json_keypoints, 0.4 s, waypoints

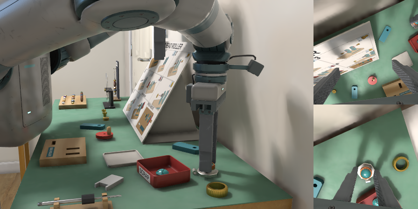R 542 -163 27, 0 0 -100, -28 -96 0, 39. L 434 87 235, 0 0 -100, 0 -100 0, 128. Camera 468 -824 275, -5 98 -19, 100 5 0
{"right": {"points": [542.0, -162.7, 147.2, 550.0, -134.3, 27.2, 533.4, -191.2, 27.2]}, "left": {"points": [434.1, 87.1, 354.9, 434.0, 13.2, 234.8, 433.8, 161.2, 235.0]}}

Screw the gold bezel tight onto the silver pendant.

{"right": {"points": [544.9, -189.2, 163.0, 546.1, -156.3, 43.0, 542.9, -222.2, 43.0]}, "left": {"points": [433.9, 87.2, 354.9, 433.9, 13.3, 234.9, 433.7, 161.3, 235.0]}}
